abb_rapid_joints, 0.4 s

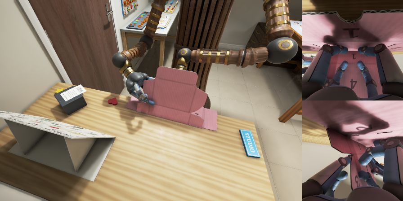R joints 80 17 -74 102 71 -72 -110, 687 -186 876, 47 76 -45, -48 65 59, 16, tips 0 -1 179, 35 0 132, 2 34 132, -34 0 132. L joints 20 58 -116 108 -3 -88 57, 638 -93 839, 81 -7 -58, -34 74 -58, 54, tips 0 37 179, 35 2 179, 0 -37 178, -37 0 178. Torso joints 377. Base. Camera 1152 -67 1396, -66 -18 -73, -26 96 0
T_ROB_R: MoveAbsJ [79.9,17.1,-74.0,101.8,71.3,-72.2,-109.9], vmax, fine, tool0;
T_ROB_R: g_MoveTo 15.9;
T_ROB_R: Set_thumb [0.0,-1.0,179.2];
T_ROB_R: Set_index [34.6,0.4,132.0];
T_ROB_R: Set_middle [1.6,34.5,132.0];
T_ROB_R: Set_ring [-34.1,0.0,131.9];
T_ROB_L: MoveAbsJ [19.6,58.4,-115.6,108.4,-3.3,-87.6,56.7], vmax, fine, tool0;
T_ROB_L: g_MoveTo 54.0;
T_ROB_L: Set_thumb [0.0,37.0,178.5];
T_ROB_L: Set_index [34.9,1.6,178.5];
T_ROB_L: Set_middle [0.0,-36.6,178.5];
T_ROB_L: Set_ring [-36.5,0.0,178.5];
Set_torso [376.8];
Set_base [0.0,0.0,0.0];

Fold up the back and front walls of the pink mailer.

T_ROB_R: MoveAbsJ [70.0,25.3,-69.5,95.1,78.3,-68.7,-112.0], vmax, fine, tool0;
T_ROB_R: g_MoveTo 11.7;
T_ROB_R: Set_thumb [0.0,4.1,175.9];
T_ROB_R: Set_index [34.7,0.4,132.0];
T_ROB_R: Set_middle [-0.9,34.4,132.0];
T_ROB_R: Set_ring [-34.2,-0.1,131.8];
T_ROB_L: MoveAbsJ [19.2,58.1,-116.0,107.3,-3.7,-87.4,57.1], vmax, fine, tool0;
T_ROB_L: g_MoveTo 67.2;
T_ROB_L: Set_thumb [0.0,50.0,182.5];
T_ROB_L: Set_index [48.9,2.6,181.5];
T_ROB_L: Set_middle [0.0,-36.8,178.6];
T_ROB_L: Set_ring [-36.8,0.0,178.6];
Set_base [-0.1,-0.1,0.0];
